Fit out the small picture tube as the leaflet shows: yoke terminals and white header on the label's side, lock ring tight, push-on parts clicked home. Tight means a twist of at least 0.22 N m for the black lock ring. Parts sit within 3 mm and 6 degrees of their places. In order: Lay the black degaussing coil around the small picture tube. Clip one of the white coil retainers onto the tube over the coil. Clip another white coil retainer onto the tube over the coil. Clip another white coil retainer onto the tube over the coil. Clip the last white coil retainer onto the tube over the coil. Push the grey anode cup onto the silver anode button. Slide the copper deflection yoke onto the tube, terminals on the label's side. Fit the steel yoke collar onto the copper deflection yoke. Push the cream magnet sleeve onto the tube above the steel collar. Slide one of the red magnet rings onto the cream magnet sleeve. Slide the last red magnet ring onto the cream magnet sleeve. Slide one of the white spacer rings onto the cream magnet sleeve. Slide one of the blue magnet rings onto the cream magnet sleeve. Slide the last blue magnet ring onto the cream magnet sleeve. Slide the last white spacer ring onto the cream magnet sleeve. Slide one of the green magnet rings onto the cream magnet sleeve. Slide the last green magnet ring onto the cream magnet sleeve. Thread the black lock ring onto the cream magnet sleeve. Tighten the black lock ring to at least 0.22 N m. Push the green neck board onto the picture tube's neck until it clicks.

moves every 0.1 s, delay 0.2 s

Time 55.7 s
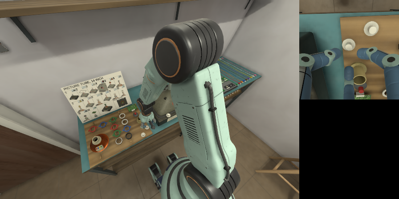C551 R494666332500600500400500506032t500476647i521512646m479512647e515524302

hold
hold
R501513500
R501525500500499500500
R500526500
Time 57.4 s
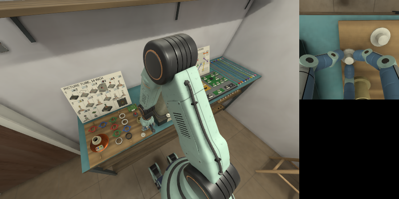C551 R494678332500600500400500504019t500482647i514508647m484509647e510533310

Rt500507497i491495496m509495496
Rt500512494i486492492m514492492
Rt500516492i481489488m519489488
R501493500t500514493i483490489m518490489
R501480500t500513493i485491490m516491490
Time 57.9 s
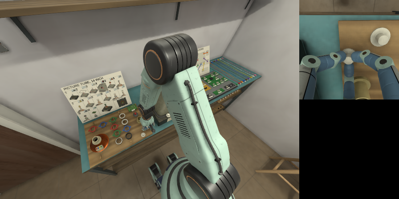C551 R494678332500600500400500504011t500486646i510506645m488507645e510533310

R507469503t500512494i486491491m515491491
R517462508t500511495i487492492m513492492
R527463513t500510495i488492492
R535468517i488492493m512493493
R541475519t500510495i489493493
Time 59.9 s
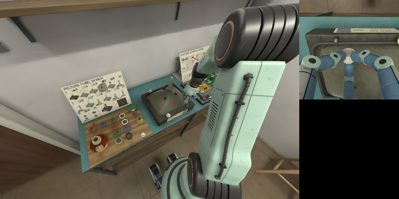C551 R568640366499600500400499504011t500486646i511506646m488507646e547520304

R502512501501501499500
hold
hold
hold
R500511499
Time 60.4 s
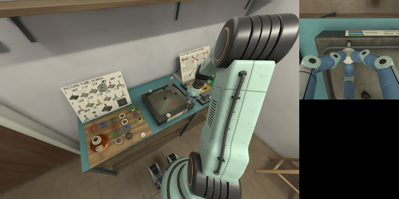C551 R573646368500600500400500504011t500486646i511506646m488507646e551523309

R500522498
R500523498
R500518499
R500514499
R499511500i491494495m508494496
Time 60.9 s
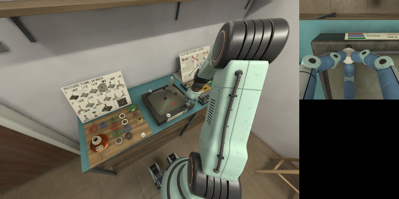C551 R573652367500600500400500504011t500486646i511506646m488507646e551526313

R500510500
R500510500
R500509500
R500511500
R500510500t500509496i489494493m512494493
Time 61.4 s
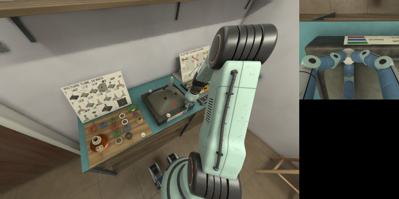C551 R573658368500600500400500504011t500486646i511506646m488507646e552529316

R500509500t500511495i486492492m514492492
R500502500t500513494i484491490m517490490
R500496500t500515493i481489488m519489488
R500495500t500516492i481489487m519488487
Rt500515492i482489488m519489488
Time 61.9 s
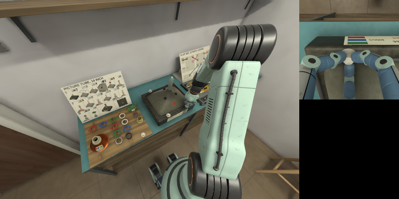C551 R573658367500600500400500504010t500486645i510506645m489507645e552529316

Rt500513493i484490489m517490489
Rt500512494i485491491m515491491
Rt500509496i489493494m511493494
Rt500503499i496498498m504498498
Rt500499500i501500500m499500500
Rt500497500i502502500m498502500
Rt500495499i504502499m496502499
Rt500492500i508505500m492504500
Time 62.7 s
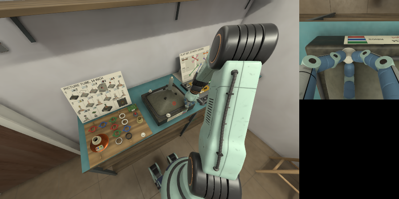C551 R573657367500600500400500504013t500485646i512507646m487508646e552528316

hold
Ri506503501
hold
hold
hold
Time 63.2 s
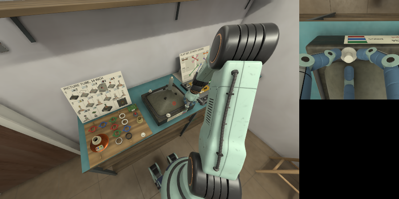C551 R573657368500600500400500504031t500476646i520512646m480512646e552528315

hold
R500498500
R499486499
R496473498
R486469492
R474472485
R463483478
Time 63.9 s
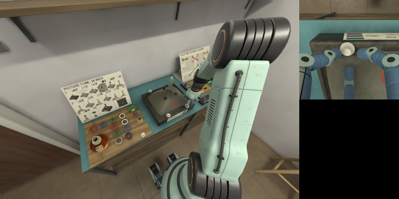C551 R572649367500600501400500504031t500476646i520512646m479512646e551525312

R456493474
R453502472
R453507473
R452510472
R454510473
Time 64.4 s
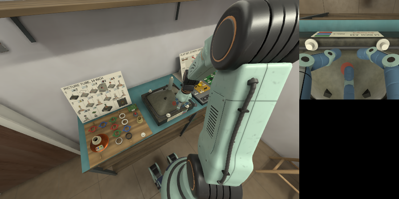C551 R550644354501600501400501504031t500476646i520512646m479512646e541517298

R454511473
R453512473
R453512472
R454512472
R454512473
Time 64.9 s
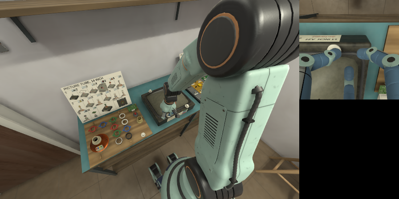C551 R524650339501600501400501504031t500476646i520512646m479512646e533515293

R453512473
R453512473
R454513473
R458519475499500501500
R466523480
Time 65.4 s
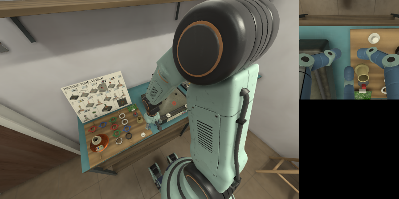C551 R499656325501600501400501504031t500476646i520512646m479512646e523516292

R479522489
R491519496
R498511499
hold
hold
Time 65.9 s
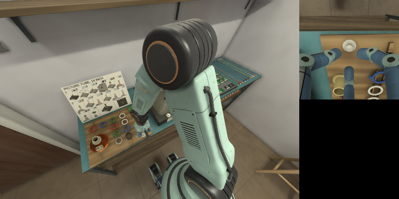C551 R487666318501600500400501504031t500476646i520512646m479512646e511523297

R500513500
R501525500
R500526500
R500520500500500501500
R500510500
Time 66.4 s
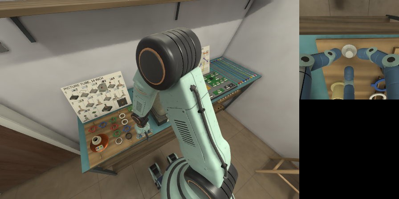C551 R487674317500600500400500504031t500476646i520512646m479512646e507527300

hold
R500500500
hold
Rt500505500i496497500m504498500
Rt500503499i497498499m503498499
Rt500513495i484491492m516491492
Rt500504500i496498500m503498500
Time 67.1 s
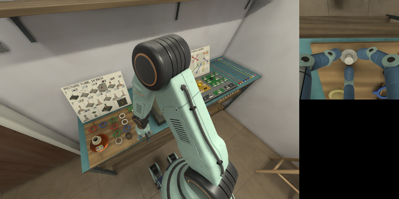C551 R487678318499600500400499504030t500477646i520511646m480511646e504531304

Rt500501502m500500502
Rt500501500i497499500m502499500
Rt500517491i479488486m522488486
Rt500529481i467481471m534481471
R500498500m532482473
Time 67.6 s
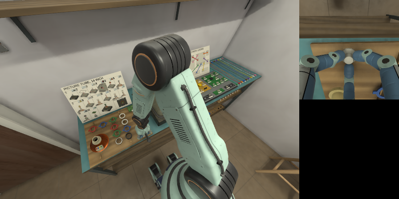C551 R487678318499600500400499504016t500484646i513508645m486508645e504531304

R501486501i470483474m530482474
R501472505t500525483i471483476m528483476
R503464516t500525484i472483477m528483477
R505463529t500524484
R507468542
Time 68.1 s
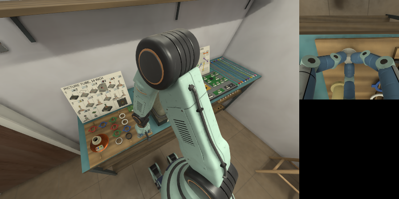C551 R487672318499600500400499504008t500487644i509506643m490506643e508527300

R508476549t500524485i473483478m527483478
R509484552t500523485
R509488554i474484478m526483478
R509491553t500523486i474484479m526484479
R509492554
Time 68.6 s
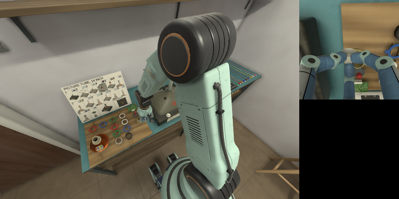C551 R491656341499600500400499504008t500487644i509506644m490506644e518522300

R509493554
R509493554
R509493554t500522486i475484480m525484480
R510493554
R511493554
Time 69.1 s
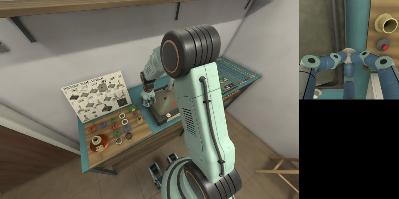C551 R496652370499600499400499504008t500487645i509506644m490506644e520529312

R513493552
R517493552
R521493551
R525493548
R529493544
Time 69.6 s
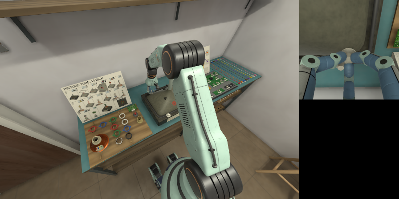C551 R503647399500600499400500504008t500486644i509506644m489506644e523542326

R535493541
R540493537
R545494531
R547495526
R541499519i476484480
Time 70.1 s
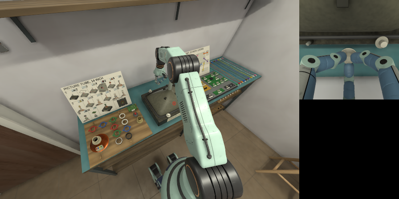C551 R521643422499600499400500505008t500486644i509506644m489506644e531559339

R533503514
R519508508
R506510503
R501507501
hold
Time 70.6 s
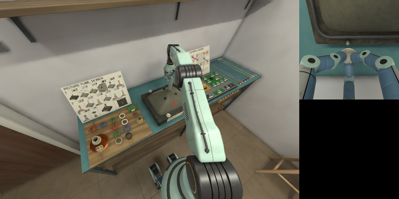C551 R540644431499600499400499504008t500486645i509506644m489506644e541572345

hold
hold
R500511498501500499500
R500522498
R499522498
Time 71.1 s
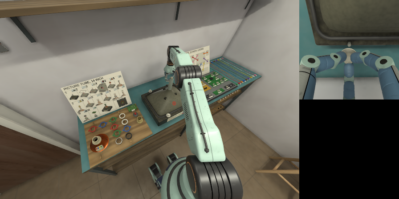C551 R540646431500600500400500505008t500486645i509506644m489506644e541573345

R499518499
R500514499
R500512499
R500510500
R500510500i476483480
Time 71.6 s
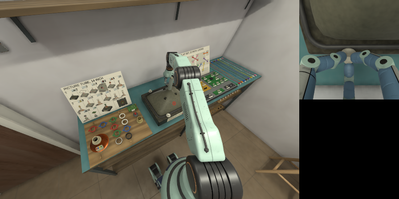C551 R540656430500600501400500505008t500486645i509506644m489506644e540574345

R500510500
R500512500
R500512500
R500510500t500523486i473484478m527485479
R500503500t500524485i472484477m528484478
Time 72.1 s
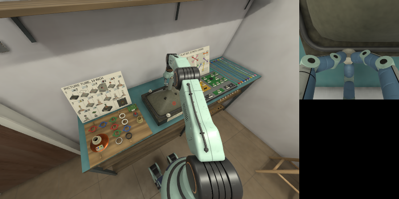C551 R540658431500600501400500505008t500486644i510506644m490506643e540575346

R500497500
R500497500
R500497500
hold
Rt500523486i474484478m527484478
Rt500517490i480487484m521487484
Rt500506497i492495496m508495496
Rt500499500i501501500m499501500
Rt500497500i502502500m498502500
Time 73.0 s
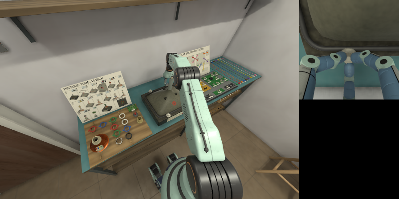C551 R540658430500600501400500505009t500486644i510506644m490506644e540575345

Rt500496500i504502500m496502500
Rt500493501i507504501m493504501
Ri508504501m493504501
Rt500496501i506503501m494503501
Rt500498501i504502501m497502501
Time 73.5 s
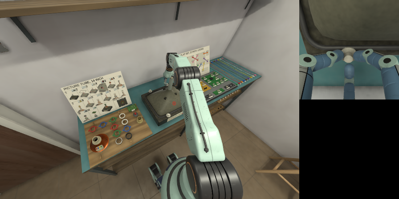C551 R540657430500600501400500505022t500480645i516510645m484510645e540575345

Rm498501501
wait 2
R500498499
R499487499
R496477498500501500500
R485476491500504500500
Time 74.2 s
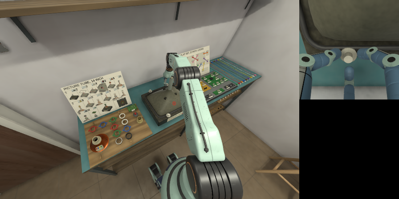C551 R540657430500600501400500505031t500476647i520512646m480512646e540574345

R472482482500506500500
R460490476500507500500
R456499473499507500500
R454504471499507500500
R454506469500508500500
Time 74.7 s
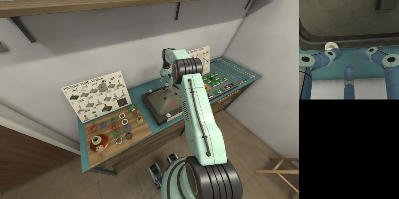C551 R529647424500600501401500512031t500476647i521512646m480512646e534561340

R456506467500508500500
R457505465499508500500
R459505463499507501500
R460506462499507501500
R462506460499508500500
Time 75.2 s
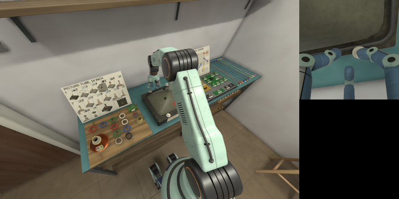C551 R505650407501600501404501527031t500477647i521512646m480512646e523549331

R465505459499508500500
R467505456500507501500
R469506455500507501500
R471506454499508500500
R474507454499508500500
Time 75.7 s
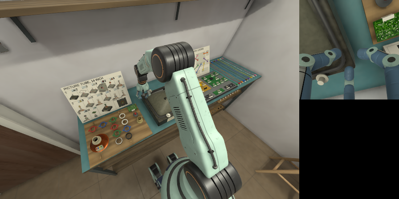C551 R484653384500600501408500540031t500477647i521512646m480512646e514540320

R477513457499507501500
R482518464499506501500
R490519479499504500500
R496517492
R499511498500501500500
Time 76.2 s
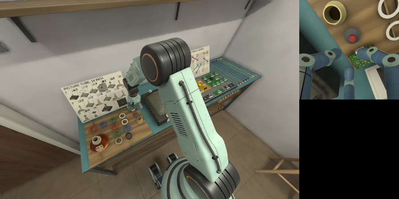C551 R471659362500600500415500552031t500477647i521512646m480512646e507536312

hold
hold
hold
R500513500
R500525500499500501500
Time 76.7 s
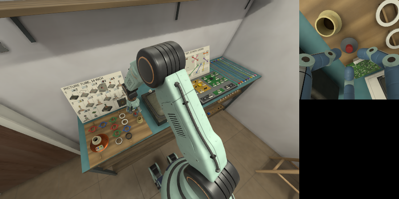C551 R470664359500600500416500554031t500477647i521512646m480512646e505538313

R500526500
R500519500
R500510499
hold
hold
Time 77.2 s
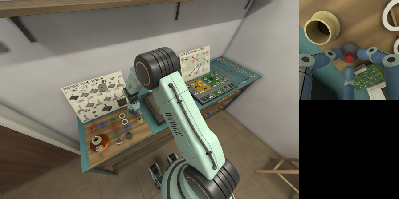C551 R470674359500600499416500554031t500477647i521512646m480512646e502543316

hold
Rt500505500i492495500m508495500
hold
Rt500505500i496498500m504498500
Rt500505500i496498500m503498500
Rt500503498i496498498m504498498
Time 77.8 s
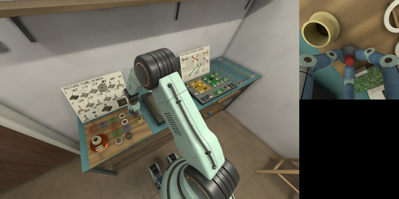C551 R470675359499600499416500554022t500480647i516509647m484509647e502544317

Rt500511495i485491492m515491492
Rt500504499i495497498m505497498
Rt500510496i488493493m512493493
Rt500517491i480489486m521489486
Rt500517490i479488485m522488485
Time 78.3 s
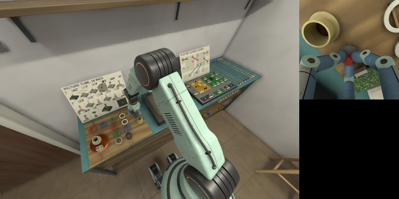C551 R470675359499600499416500554011t500486645i511506645m488506645e502544317

R501492500501501500500t500515492i481489488m519489487
R501478500501503502500t500513493i483490489m517490488
R506465500502506504500t500512494i484491490m516490489
R515458500504511507500m516491490
R526457499506514509500m515491490
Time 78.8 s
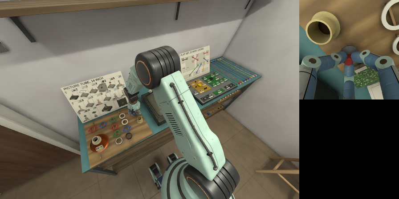C551 R470670359498600500417498556009t500487645i510506645m489506645e504540315

R535461498506515509500t500511494i485492491m515492491
R541468497505515509500
R545474497505515509500t500510495i486492492
R549479497506515509500m514492492
R552483497506515509500
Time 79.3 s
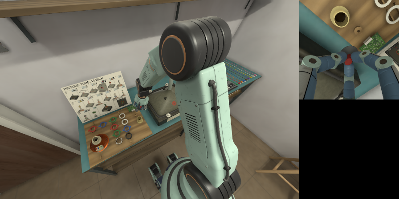C551 R484649358484598513434480573008t500488645i510506645m490506645e521522301

R551487497505515508500
R552490496505516508500i487493492m513493492
R553492496506516509500t500509496i488494493m512493493
R553493496506515509500m511494493
R551495497506514508500t500508496i489495494
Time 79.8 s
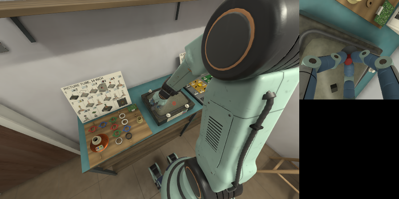C551 R511640357473592529462462585008t500487645i510506645m490506645e534513288

R552496497506515508500i490495494m510494494
R551497497506515508500t500507496m510495494
R550498498505515508500i491495495
R542503501505513508500
R528509507504510506500t500508496i490495494m511494494
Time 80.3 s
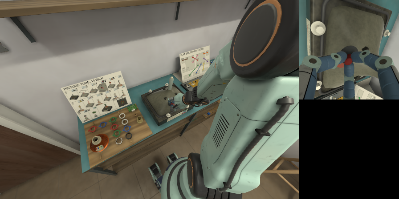C551 R539637355469582547494449586009t500487645i510506645m489506645e542511285

R514513510503507503500t500509496i488494493m512494493
R503513510501504501500m512493493
R498510507
R498505503500501500500
hold
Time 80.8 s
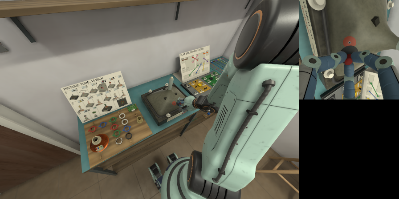C551 R553641359470576557513444582009t500487645i510506645m490506645e549515294

Ri489494494m511494494
hold
R497505504t500514492i483490488m518490488
R493514512t500519488i476487482m524487482
R491518516
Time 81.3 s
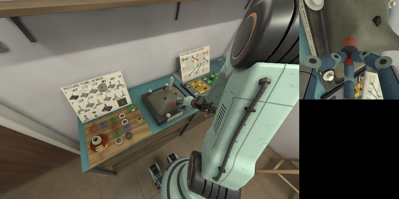C551 R552642360470576558514444581009t500487645i510506645m489506645e550515296

R492516514t500519488i476486481m525486481
R494511509t500520488i474485480m526485480
R496509507t500521487i473485479m527484479
R497508506i473484478m527484478
R497507506
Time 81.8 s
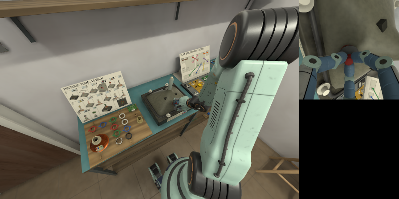C551 R549650366470576558514444582008t500488645i510506645m490506645e550521305

R497506504
R497505504t500522486m528484477
R498503503499499500500t500523486i472483477
R500498499t500523485m529483476
R501496498i472483476
